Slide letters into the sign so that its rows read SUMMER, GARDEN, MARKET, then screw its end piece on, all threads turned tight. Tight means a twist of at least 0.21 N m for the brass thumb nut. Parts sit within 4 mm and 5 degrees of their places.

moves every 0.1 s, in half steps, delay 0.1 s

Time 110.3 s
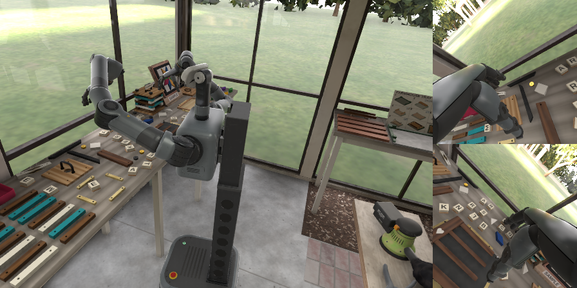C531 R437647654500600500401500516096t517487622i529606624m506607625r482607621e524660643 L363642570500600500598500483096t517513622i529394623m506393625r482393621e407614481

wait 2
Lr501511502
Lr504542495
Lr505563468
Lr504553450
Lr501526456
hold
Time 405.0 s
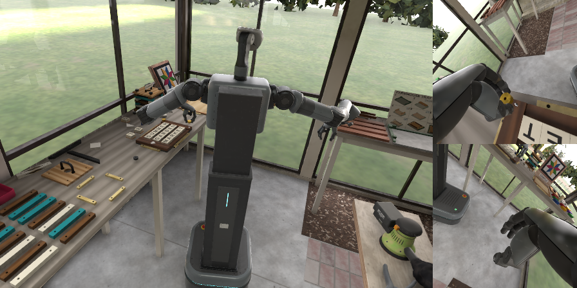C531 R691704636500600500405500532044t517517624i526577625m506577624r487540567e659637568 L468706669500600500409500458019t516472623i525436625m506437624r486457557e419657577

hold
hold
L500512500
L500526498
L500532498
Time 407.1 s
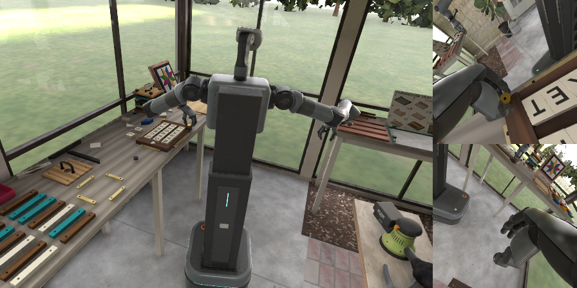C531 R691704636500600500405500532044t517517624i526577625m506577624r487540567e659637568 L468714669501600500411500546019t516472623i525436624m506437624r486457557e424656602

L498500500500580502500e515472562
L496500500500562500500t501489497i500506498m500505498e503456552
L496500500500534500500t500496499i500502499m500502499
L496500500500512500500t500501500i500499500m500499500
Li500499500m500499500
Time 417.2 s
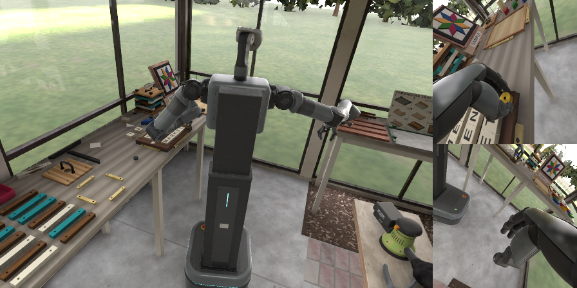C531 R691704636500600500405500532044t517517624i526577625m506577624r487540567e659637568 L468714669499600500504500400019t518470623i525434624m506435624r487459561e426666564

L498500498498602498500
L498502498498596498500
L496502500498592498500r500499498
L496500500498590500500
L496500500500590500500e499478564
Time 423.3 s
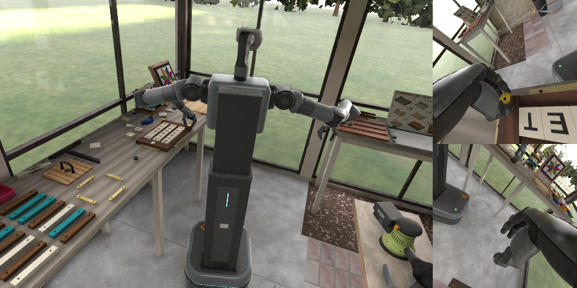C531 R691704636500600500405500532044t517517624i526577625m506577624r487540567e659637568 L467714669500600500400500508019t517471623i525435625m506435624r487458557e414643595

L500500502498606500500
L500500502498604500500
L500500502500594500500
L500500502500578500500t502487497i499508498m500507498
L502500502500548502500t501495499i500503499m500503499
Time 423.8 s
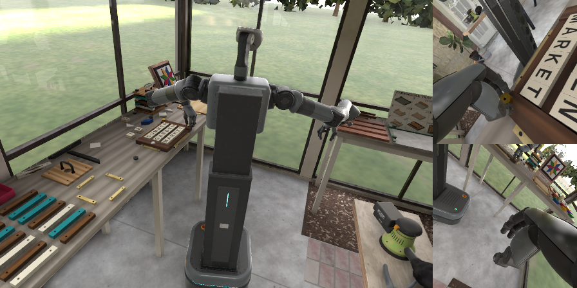C531 R691704637500600500405500532044t517517624i526577625m506577624r487540567e659637568 L467714669501600500442500581019t517472623i525436625m506436625r486458556e424647612

L502500502500520502500t500501500i500499500m500499500
Li500499500
Lt499501500i500499500m500498500
Lt499502500i500498500m500498500
Lt499504500i500495500m500495500r500500501
Lt500505500i501494499m500495500r500501505
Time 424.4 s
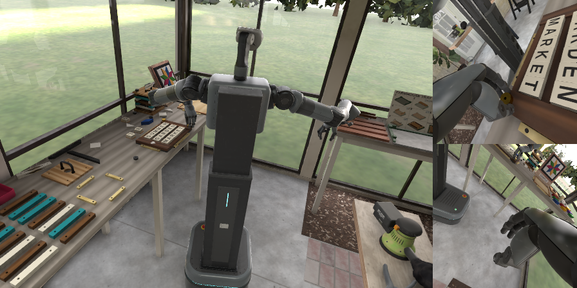C531 R691704637500600500405500532044t517517624i526577625m506577624r487540567e659637568 L468714670500600500449500586025t517474623i525432625m506433625r486458556e426647614

Lt500503500i500496499
Li500499500m500499500r500501505
Lr500501505
Li500501500r500501505
Lr500501504
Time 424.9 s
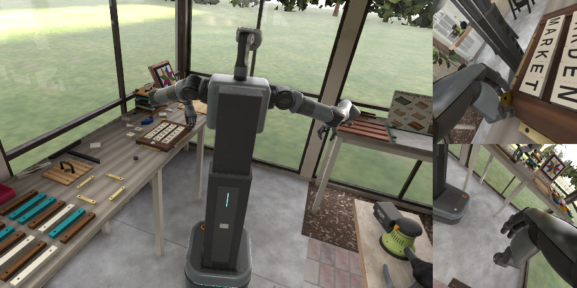C531 R691704636500600500405500532044t517517624i526577625m506577624r487540567e659637568 L468714670500600500449500586033t517478623i526428625m506429625r487459563e426647614

hold
hold
L498500500500472500500
L498498500500442500500
L498500498500418500500e463490447
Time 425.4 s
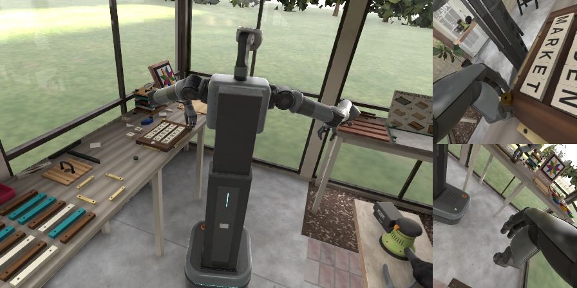C531 R691704637500600500405500532044t517517624i526577625m506577624r487540567e659637568 L468714670500600500433500574032t517478623i526429625m506429625r487460566e423647611

L498500496500406500500
L496500496502400500500
L498498496502398500500
L500498498502396498500
L500500498502396498500
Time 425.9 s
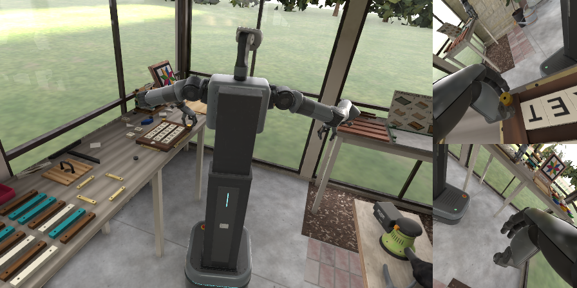C531 R691704637500600500405500532044t517517624i526577625m506577624r487540567e659637568 L467714669499600500400499502032t517478623i526429625m506429625r487460566e414643596

L500502498502402500500
L502502498502408500500e491500434
L504500496502412500500e508538428
L504500496502412498500
L504500498502408500500
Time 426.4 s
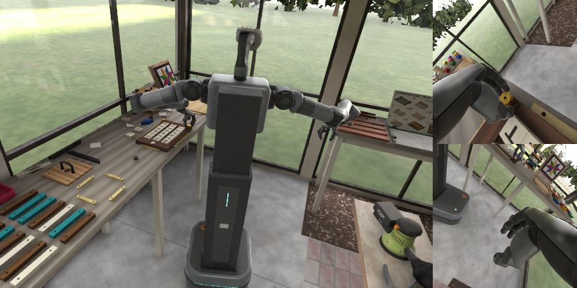C531 R691704636500600500405500532044t517517624i526577625m506577624r487540567e659637568 L467714669500600499440499420032t516477623i526429625m506429625r487460566e412645574

L502500500502402502500
L500500502502396502500
L502500502502396502500
L502500502502402502500t500496500i500505500m500505500
L504500502502416502500t500490500i499510500
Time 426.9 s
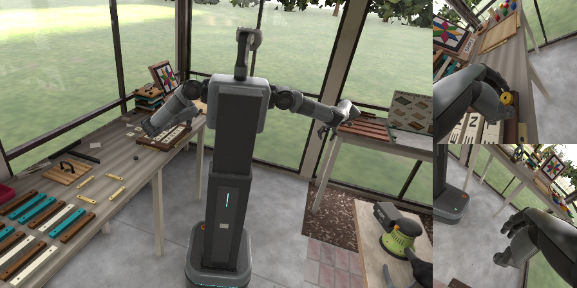C531 R691704636500600500405500532044t517517624i526577625m506577624r487540567e659637568 L467714669501600500527499404031t517477623i526430625m506430625r487460566e433673564

L502500500500440502500i500505500m500505500
L502500500500470502500t500496500i500501500m500505500
L500500498500504502500t501499499i500503499m500502499
L498500498500538502500t502493498i500506499m500504498r500500498
L498502498498566500500t502490497i499507498m500505497r500500497
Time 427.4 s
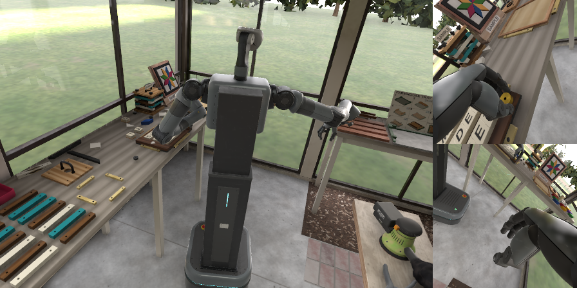C531 R691704637500600500405500532044t517517624i526577625m506577624r487540567e659637568 L467714669500600500541500409022t517472623i525434625m506434625r487460566e438676565

L498502498498588500500t501488497i499508498m500505498
L498500498500600500500t500487497m500506498r500500497e402408502
L498500498500604498500t500486496i499509498r500500497
L498500498498602498500
L498500498498596498500r500500497
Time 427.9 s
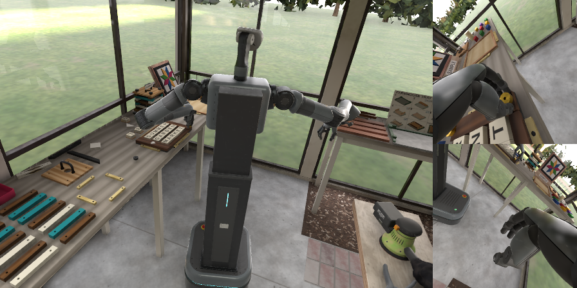C531 R691704636500600500405500532044t517517624i526577625m506577624r487540567e659637568 L468714669500600500465500406020t516471623i525434625m506434624r487460562e419658566

L496500500500590500500t502487496e456396575
L494500500500588500500
L496500500498590500500r500499498e501480564
L496500502498594498500
L498500502498600498500
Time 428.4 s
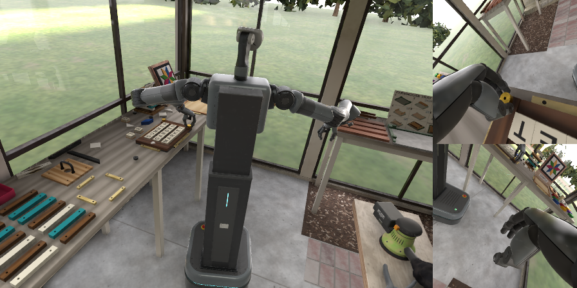C531 R691704636500600500405500532044t517517624i526577625m506577624r487540567e659637568 L467714669499600500404499471020t517471623i525434625m506434624r487459558e411639587

L500500502498604498500i499509497r500499499
L500500502498606500500
L502500502498606500500
L502500502498604500500r500499499
L502500502498592500500
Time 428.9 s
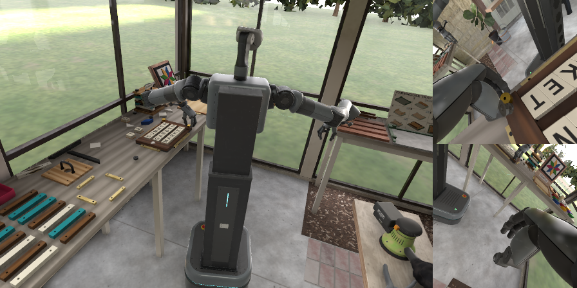C531 R691704637500600500405500532044t517517624i526577625m506577624r487540567e659637568 L467715669500600500416500554020t517471623i525435624m506435624r487458557e418645603

L500500502500578502500t501489497i499507498m500505498
L500498502500548502500t500495499i500503499m500502499
L500498502500520500500t500501500i500499500m500499500r500501501
Lt500501500i500499500m500499500
Lt500502500i500499500m500498500
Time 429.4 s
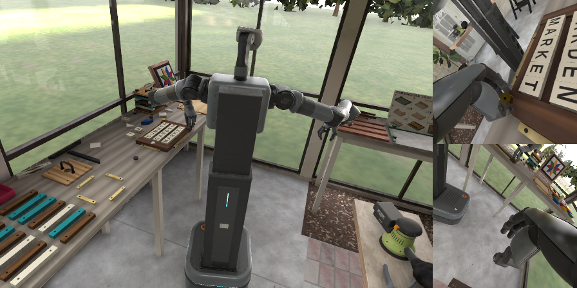C531 R691704636500600500405500532044t517517624i526577625m506577624r487540567e659637568 L467714670501600500449500586023t517473623i525433625m506433624r487458557e426647614

L502500500t500502500i500498500m500498500
Lt500504500i500497500m500497500
Lt500503500
Li500498500m500498500r500501503
Lt500501500r500501505
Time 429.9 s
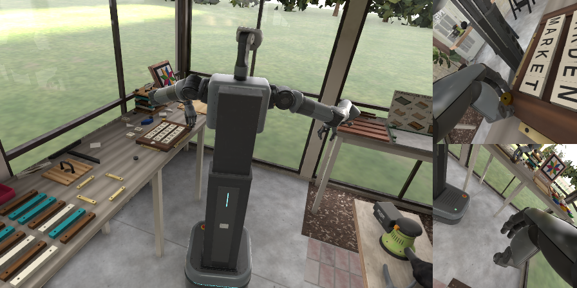C531 R691704637500600500405500532044t517517624i526577625m506577624r487540567e659637568 L468715670500600500449500586030t517476623i526430625m506430624r487459558e426647614

Lm500499500r500502506
Lr500500506
Lr500500504
Lt500501500r500500503
hold
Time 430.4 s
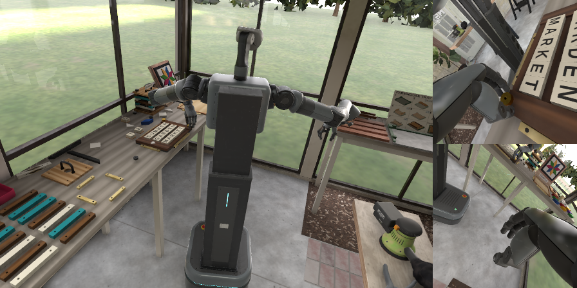C531 R691704636500600500405500532044t517517624i526577625m506577624r487540567e659637568 L468715670500600500449500586031t517477623i526429625m506429625r487460566e426647614

L498500500500498500500r500500501
L498500500500478500500
L498500498500452500500
L498500496500426500500e465490453
L498498498500408500500
L498498498500400500500
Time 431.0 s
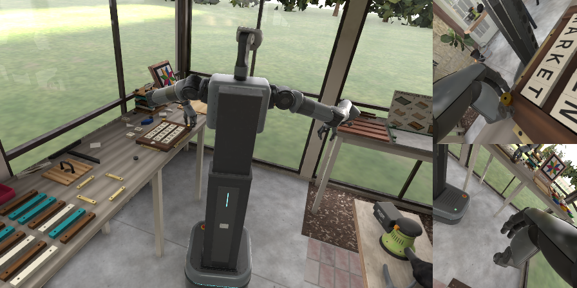C531 R691704637500600500405500532044t517517624i526577625m506577624r487540567e659637568 L467715670500600500419500558032t517477623i526429625m506429625r487460567e419645605

L498500498502398500500
L500500496502398500500
L500500498502398500500
L500500498502402500500
L502500498502408500500e485488434
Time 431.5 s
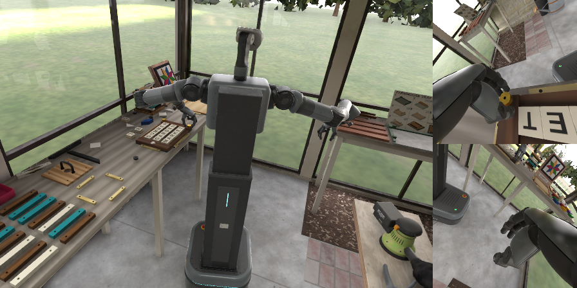C531 R691704636500600500405500532044t517517624i526577625m506577624r487540567e659637568 L467714669499600499405499469032t517477623i526429625m506429625r487460567e410638586

L504500498502412498500e502524430
L504502496502412498500t501501501
L504500498502410500500e540592425
L502500500502404502500
L500498502502398502500
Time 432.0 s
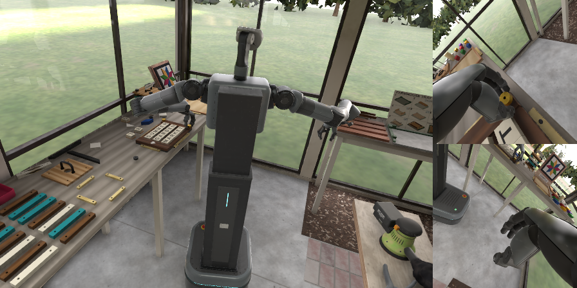C531 R691704636500600500405500532044t517517624i526577625m506577624r487540567e659637568 L467714669500600499458499409032t517478624i526429625m506429625r487460567e417655568

L502498502502396502500
L504500502502402502500t500495500i500504500m500504500
L502500502502414502500t500494500i500505500m500509500
L502500500502434502500t500494500i500505500m500505500
L502502500500466502500t500495500i499505500m500505500
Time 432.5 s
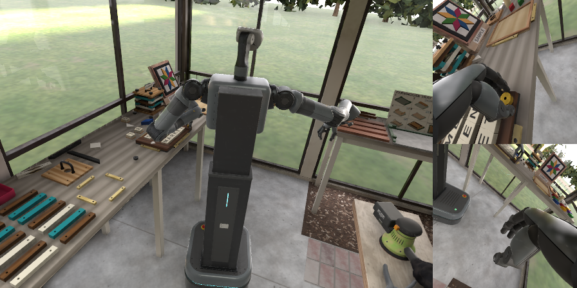C531 R691704636500600500405500532044t517517624i526577625m506577624r487540567e659637568 L467714669501600500535500406025t517474624i525432625m506433625r487460567e436675565

L500502500500498502500t500498499i500502499m500502499
L500502498498530502500t501492498i500504499m500505498r500500498
L498502496498558500500t502487496i500505498m500506497r500500497e440456485
L498502498500582500500
L498500498500598500500t501487496i499507498m500507497r500500497
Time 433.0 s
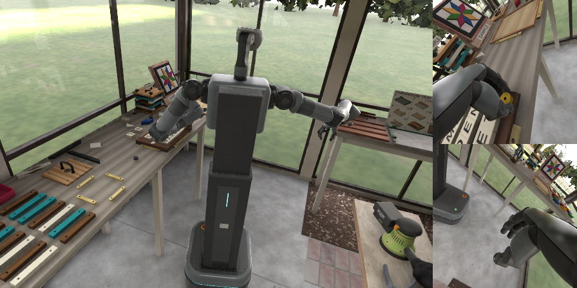C531 R691704636500600500405500532044t517517624i526577625m506577624r487540567e659637568 L467714669500600500522500402020t518471623i525434625m506435624r487460565e430670564

L498500498500602500500t500486496i499508498m500507498r500500497
L500500498498602498500
L500500498498596498500r500500497
L498500500498590498500m500508497
L496500500498588500500e476426573
